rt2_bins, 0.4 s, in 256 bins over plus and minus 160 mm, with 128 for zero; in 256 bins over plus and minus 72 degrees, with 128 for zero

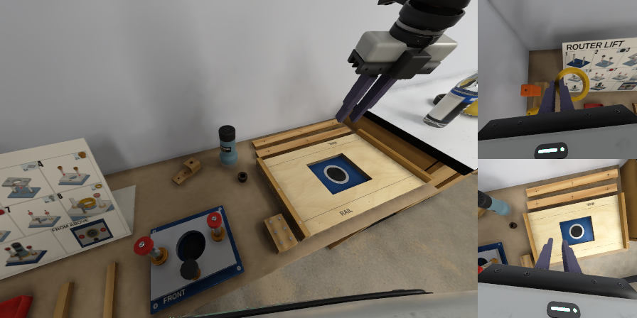R 465 -310 300, 21 -2 -98, -9 -100 0, 24. L 242 722 296, 44 18 -88, 36 -93 -1, 10. Base. Head -6 47. Camera 150 -8 513, 68 -7 -73, -10 -99 0

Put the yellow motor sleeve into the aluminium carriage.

0 128 128 128 128 128 128 208 119 36 124 128 129 83 255 128 128 128 128 128
